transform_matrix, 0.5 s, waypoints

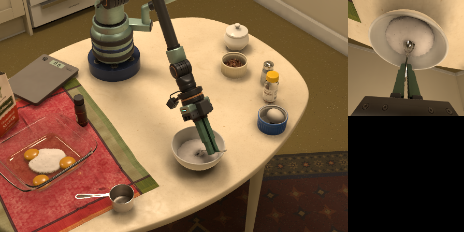R 429 364 79, 51 43 -74, -76 63 -16, 6. Camera 1506 404 1190, -73 -10 -68, -13 99 -1
matrix: -0.395 -0.764 0.510 0.429 -0.650 0.625 0.432 0.364 -0.649 -0.160 -0.744 0.079; gripper: 0.006

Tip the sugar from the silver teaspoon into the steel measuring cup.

matrix: -0.338 -0.878 0.339 0.415 -0.850 0.440 0.289 0.358 -0.403 -0.191 -0.895 0.075; gripper: 0.000
